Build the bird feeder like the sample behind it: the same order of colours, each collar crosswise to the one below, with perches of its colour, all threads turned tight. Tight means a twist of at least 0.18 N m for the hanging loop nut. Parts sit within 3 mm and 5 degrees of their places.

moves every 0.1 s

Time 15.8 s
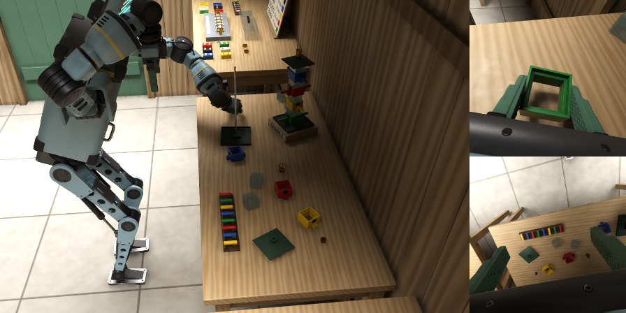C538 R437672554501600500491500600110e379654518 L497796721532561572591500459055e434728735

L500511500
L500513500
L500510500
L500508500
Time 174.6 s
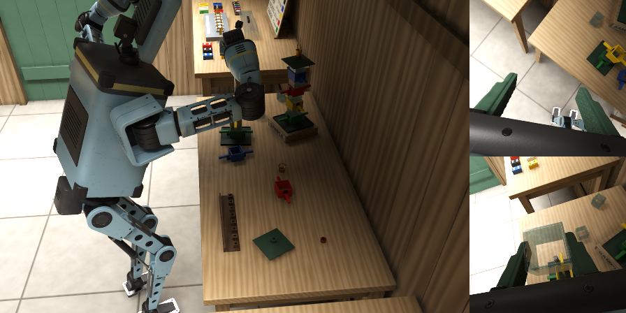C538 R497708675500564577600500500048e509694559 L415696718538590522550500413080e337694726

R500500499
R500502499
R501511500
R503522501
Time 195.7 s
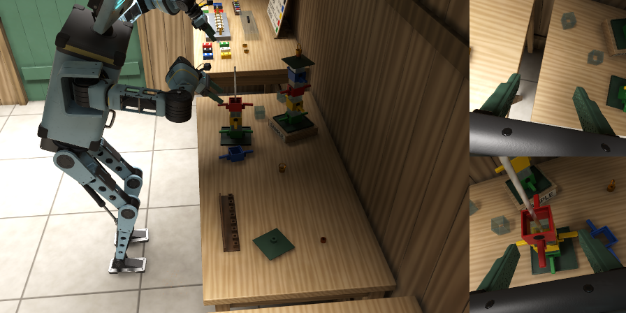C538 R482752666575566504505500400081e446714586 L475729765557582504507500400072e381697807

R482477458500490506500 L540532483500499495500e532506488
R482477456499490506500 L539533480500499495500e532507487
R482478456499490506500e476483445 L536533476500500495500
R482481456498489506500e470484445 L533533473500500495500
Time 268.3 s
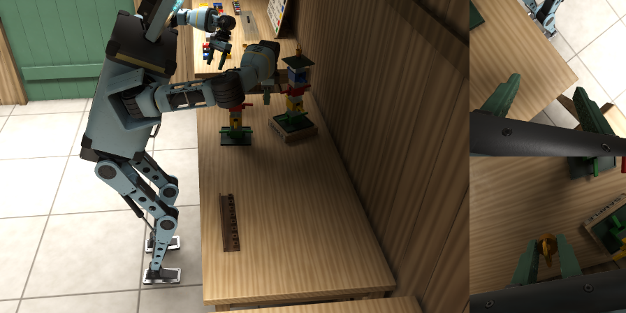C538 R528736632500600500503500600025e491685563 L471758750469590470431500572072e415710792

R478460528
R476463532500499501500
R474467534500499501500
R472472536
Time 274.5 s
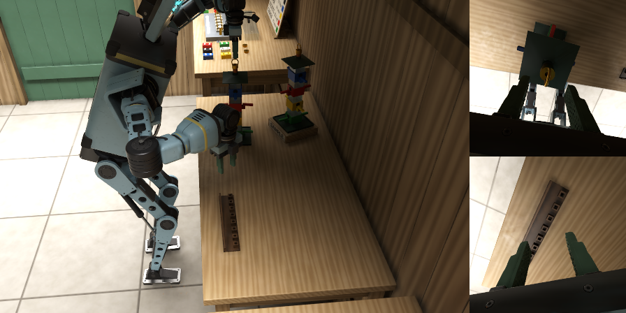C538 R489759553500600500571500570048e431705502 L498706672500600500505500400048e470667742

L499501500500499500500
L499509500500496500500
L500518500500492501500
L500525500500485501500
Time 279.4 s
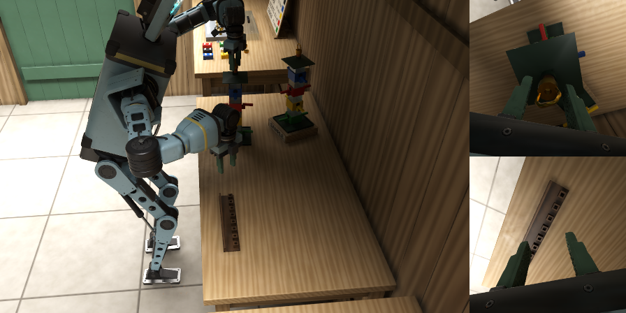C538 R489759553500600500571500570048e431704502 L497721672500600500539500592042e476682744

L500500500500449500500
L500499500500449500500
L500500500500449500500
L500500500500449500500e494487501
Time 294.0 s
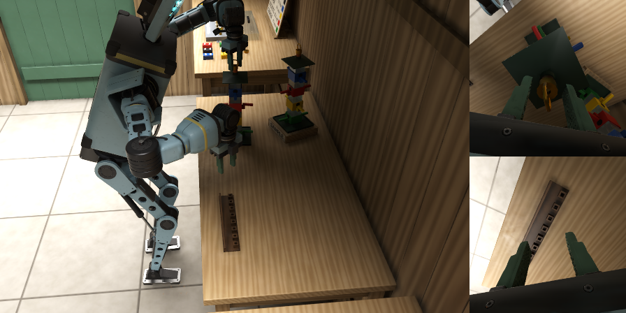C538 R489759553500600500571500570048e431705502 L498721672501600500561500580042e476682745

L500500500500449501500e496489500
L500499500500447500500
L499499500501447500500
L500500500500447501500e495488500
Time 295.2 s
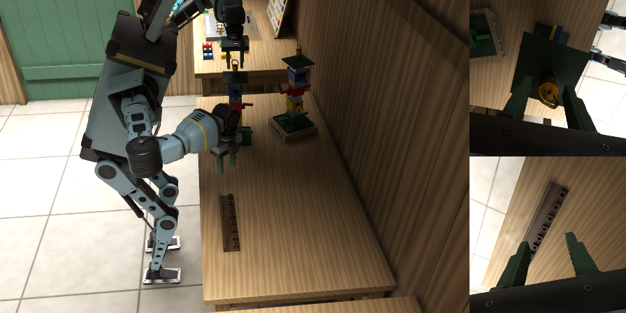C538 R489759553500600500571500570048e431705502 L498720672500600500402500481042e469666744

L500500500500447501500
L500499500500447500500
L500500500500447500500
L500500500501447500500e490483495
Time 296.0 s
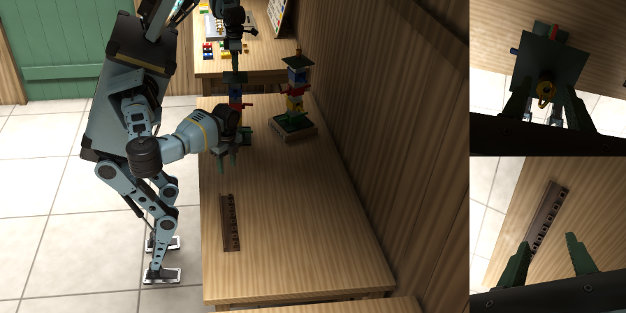C538 R489759553500600500571500570048e431705502 L497720672500600500516500401042e463655740

L500500501500485501460
L500500500500496500462
hold
L500500499500502500500
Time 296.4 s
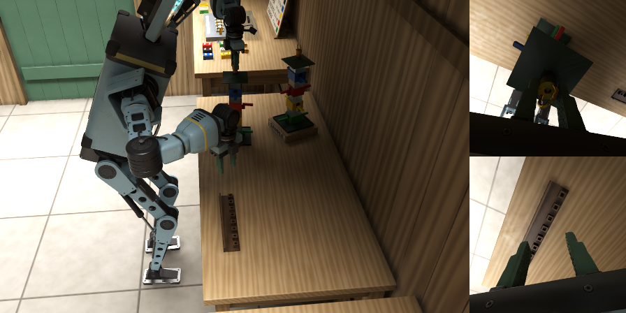C538 R489759553500600500571500570048e431705502 L498720672500600500529500404024e463656741

L500501499500511500500
L500502499500522500500
L500502499500536500500
L500502499499547500500
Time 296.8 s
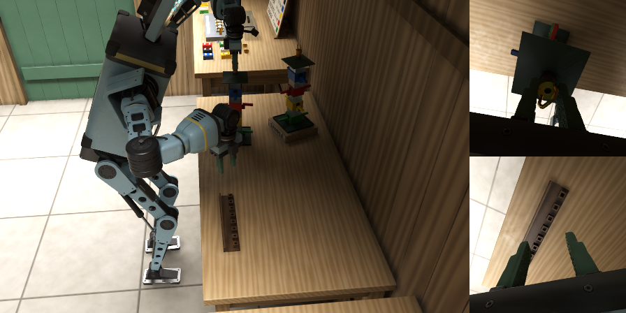C538 R489759553500600500571500570048e431705502 L498720672500600501497501400024e465659742

L500502500499552500500
L500502499499553500500e507515505
L500502499499554500500
L500502499499555500500
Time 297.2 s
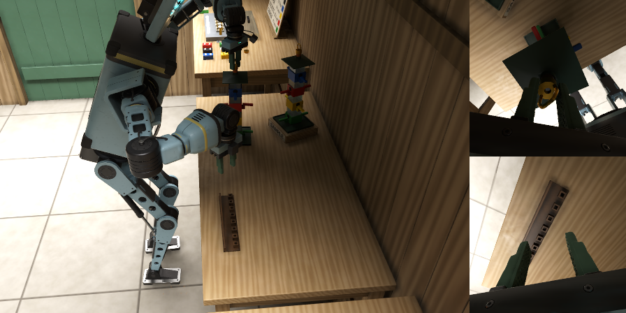C538 R489759553500600500571500570048e431705502 L497720672500600501427500432024e469666743

L500502500499554500500e507515504
L500502500499554500500
L500502500499554500500e506513502
L500502500499554500500
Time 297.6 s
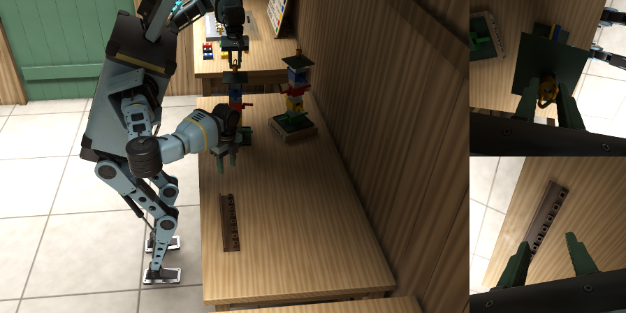C538 R489759553500600500571500570048e431705502 L497720672500600500400500506024e472672744

L500502500500554500500
L500502500500554500500e505512501
L500502500500554500500
L500502500500554500500
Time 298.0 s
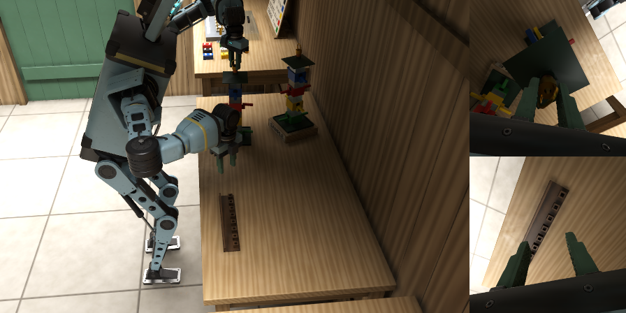C538 R489759553500600500571500570048e431704502 L497721672500600500435500576024e474677745

L500502500500554500500e505512499
L500502500499554500500
L500502500499554500500
L500502500500554500500e503510501
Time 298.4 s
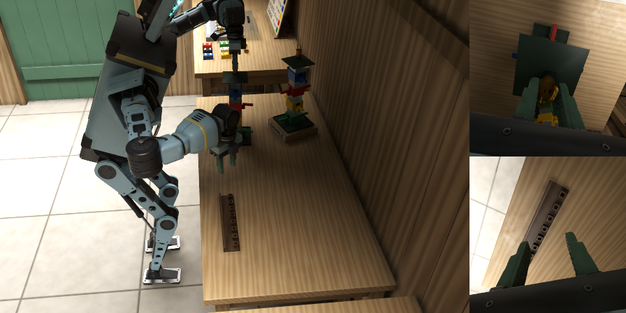C538 R489759553500600500571500570048e431705502 L497721672500600500511500599024e476683744

L500502500500554499500e500499501
L500502500500551499500e499499502
L500502500500541500500
L500502500500529501518
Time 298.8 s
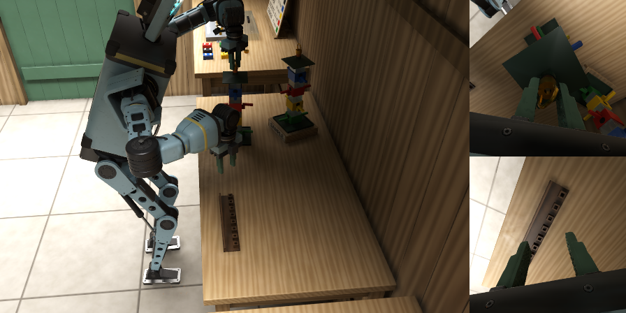C538 R489759553500600500571500570048e431705502 L497721672500600500574500567024e476683744

L500502500500516500500e500502502
L500501501500505500500
hold
hold
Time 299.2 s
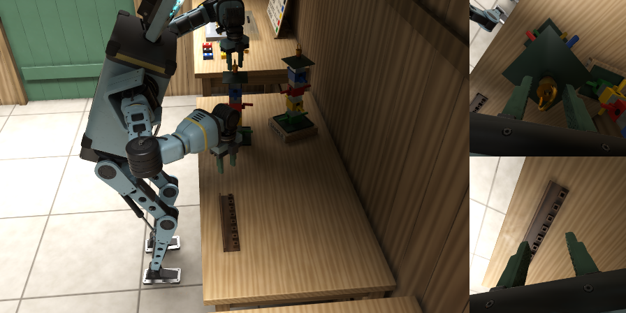C538 R489759553500600500571500570048e431705502 L497721672500600500583500556042e476684744

hold
L500500500500490500500
L500500500500478500500
L500500500500466500500
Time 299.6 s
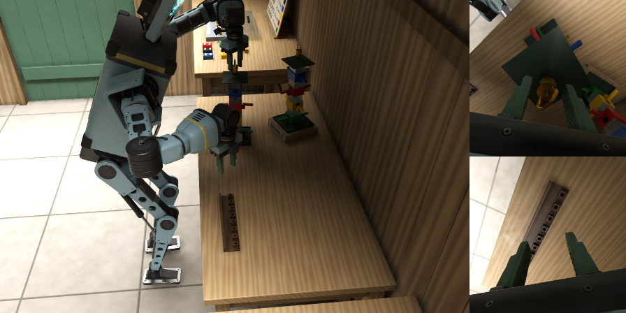C538 R489759553500600500571500570048e431705502 L497721672500600500568500573042e476683744

L500500500500456500500e496490501
L500500500500451500500
L500499499500450500500
L500500500500449501500e496489499
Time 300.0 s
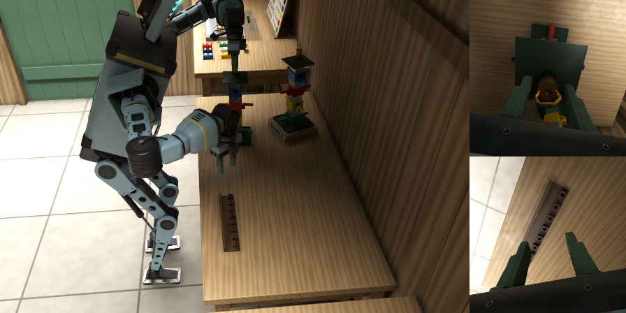C538 R489759553500600500571500570048e431705502 L497721672500600500501500600042e475679745

L500500500500449501500
L500500500500449500500
L500499500500449500500e494487500
L500500500500449500500
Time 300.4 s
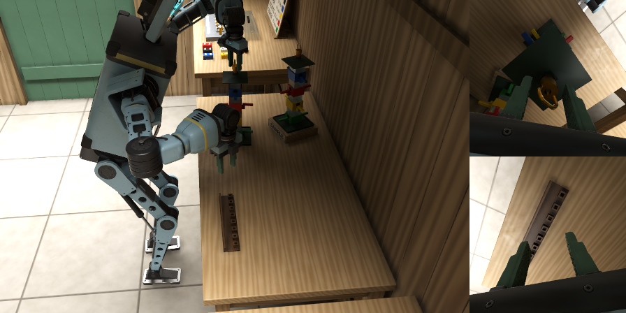C538 R489759553500600500571500570048e431705502 L498721672500600500430500572042e472674745

L500500500500449500500
L500500500500449501500e494487499
L500499500500449501500
L500500499500449500500
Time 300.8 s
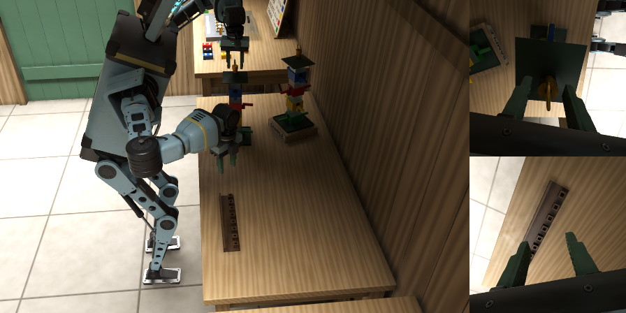C538 R489759553500600500571500570048e431705502 L498721672500600500400500502042e470668744

L499501500500449500500e493487497
L500499500500449500500
L500499500500449500500
L500500500501449500500e493485495
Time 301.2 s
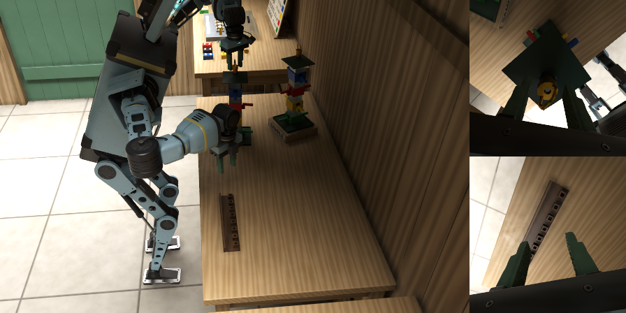C538 R489759553500600500571500570048e431705502 L497721672500600500428500431042e467663743

L500500499501449501500
L500499499500449500500
L500501500500449500500e490485494
L499500500500449500500
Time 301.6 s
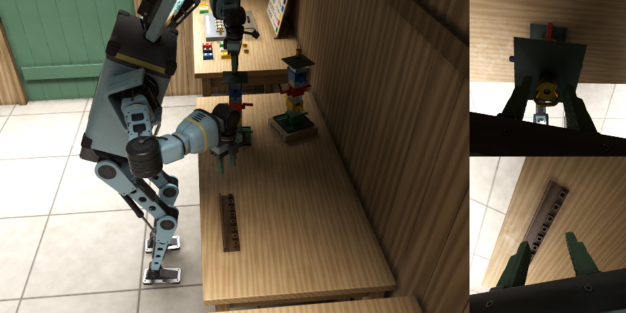C538 R489759553500600500571500570048e431705502 L498721672500600500497500400042e463656740

L500499500500450500500
L500499500500450500500e496493497
L500500500500451501500e500499500
L500500500500452501500e500500499
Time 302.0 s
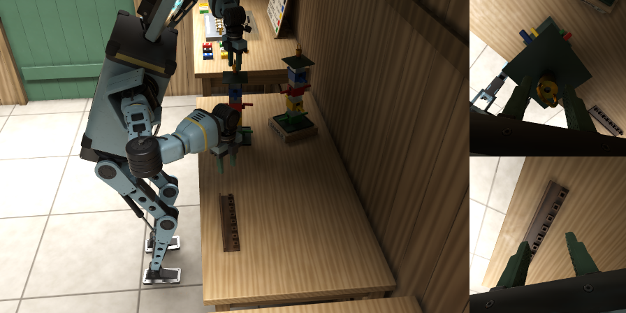C538 R489759553500600500571500570048e431705502 L497721672500600500567500425042e461652739

L500500500500451500500e501502501
L500500500501451500500e505507504
L500500500501452500500
L500501500500460501500
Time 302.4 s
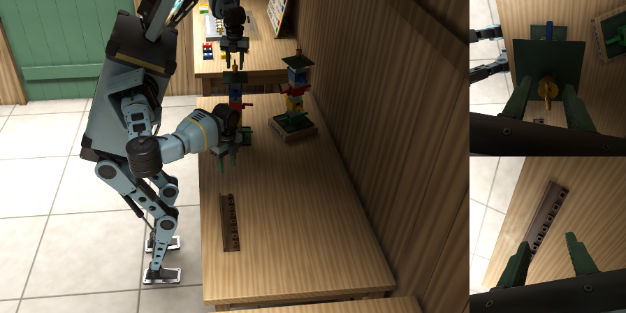C538 R489759553500600500571500570048e431705502 L497721672500600500599500488042e462653739

L500499500500471500460
L500500500500483500460
L500500500500494500466
hold
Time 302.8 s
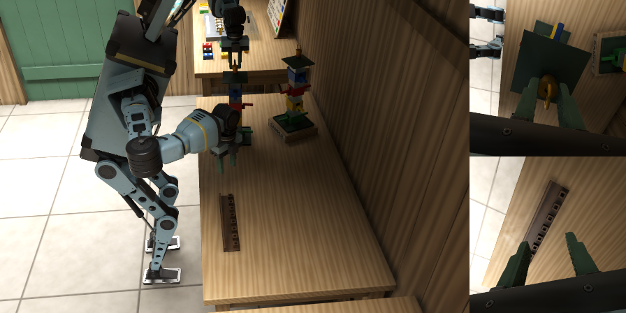C538 R489759553500600500571500570048e431705502 L498720672500600500600500510025e460651738

hold
L499501500500508500500
L499502500500518500500
L500503500500531500500
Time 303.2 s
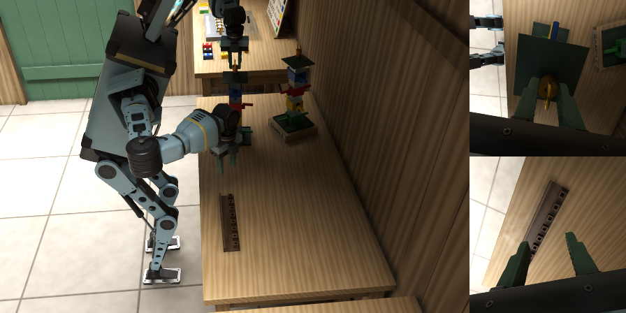C538 R489759553500600500571500570048e431705502 L498720672500600500600500491025e461652739

L500503500500543500500
L500503500500549500500
L500503500500551500500
L500503500499551500500
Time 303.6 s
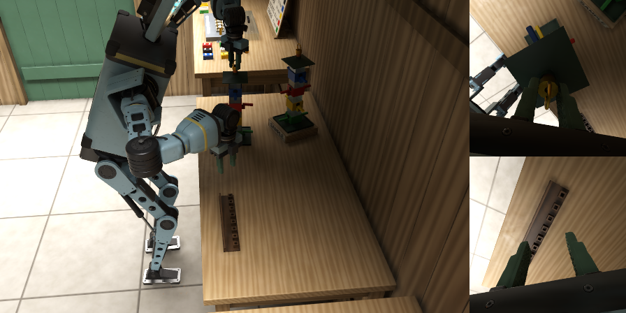C538 R489759553500600500571500570048e431705502 L497721672500600500568500427025e465659741

L501503500499551500500e508515505
L501503500499551500500
L501503500499551500500
L501502500499552500500
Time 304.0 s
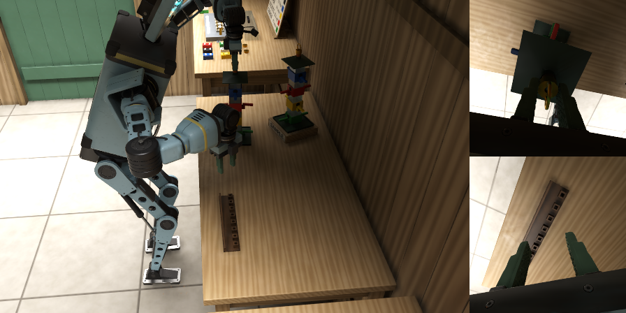C538 R489759553500600500571500570048e431705502 L497721672499600501498501400025e468665743

L501502500499552499500e506513503
L501502500499551499500
L501502499499551500500
L501502499499551500500e506513502
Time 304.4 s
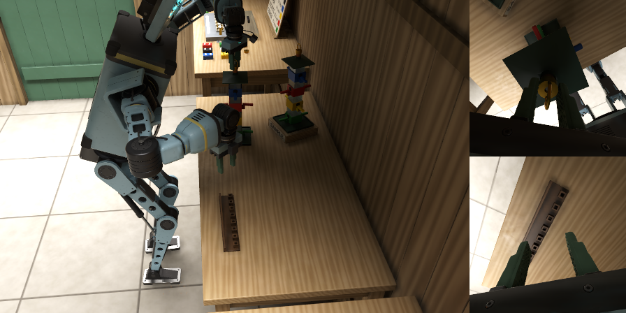C538 R489759553500600500571500570048e431705502 L497721672500600501429501430025e471671744

L501502499499551500500
L501502499499552500500
L501502499499552500500e505513502
L501502499499551500500
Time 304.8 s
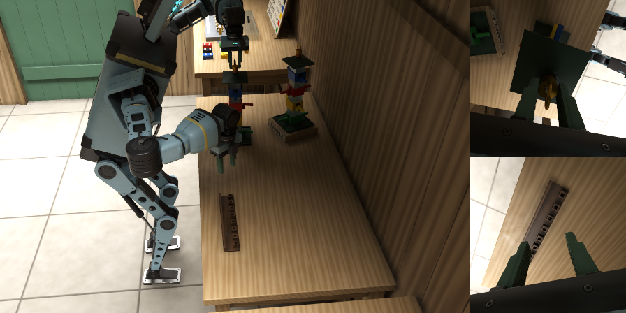C538 R489759553500600500571500570048e431705502 L497721672500600501400500499025e473676745

L500502499499551500500
L500502499499551500500e504510500
L500502499499550500500
L500502499500541500500
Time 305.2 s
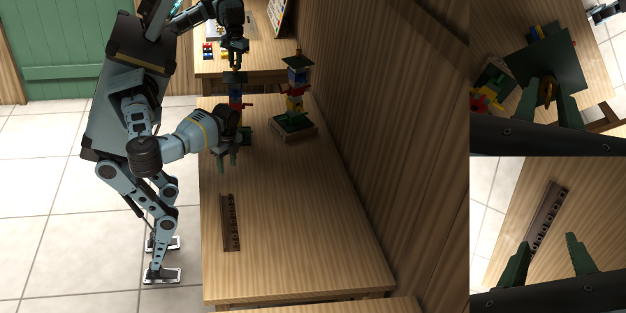C538 R489759553500600500571500570048e431704502 L498721672500600500425500566025e475680745

L500502499500530500517
L499502499500517500500
hold
L500500500
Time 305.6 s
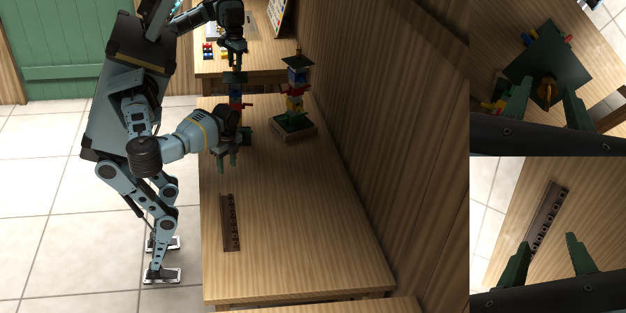C538 R489759553500600500571500570048e431704502 L497721672500600500441500580042e476682744

hold
hold
L500500500500495500500
L500500500500488500500
L500499500500480500500
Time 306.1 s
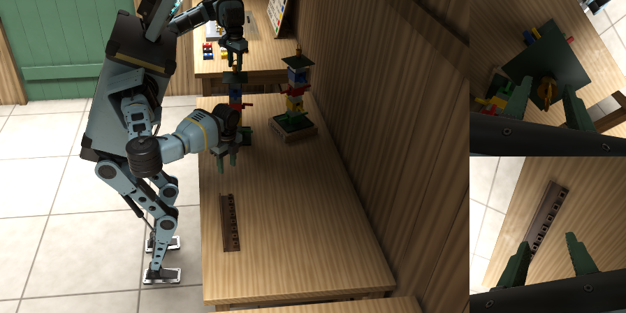C538 R489759553500600500571500570048e431704502 L497721672500600501431500572042e476682744

L500499500500475500500
L500499500500478500500
L500499500500484500460e497493501
L500499500499491500460
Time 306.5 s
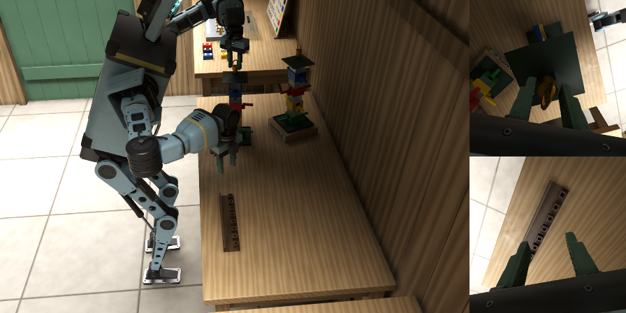C538 R489759553500600500571500570048e431704502 L497721672500600500413500549025e475679744

L500500500499497500468
L500500500500500500500
L500500500500502500500
L500502500500511500500
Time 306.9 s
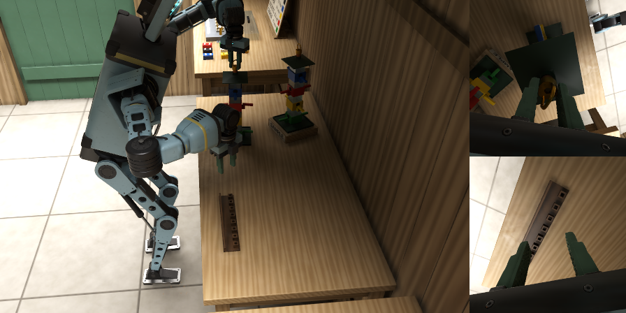C538 R489759553500600500571500570048e431704502 L497721672500600500414500551024e475679745

L500504500500522500500
L500504500500536500500
L500504500500547500500
L500504500500551500500e503510501
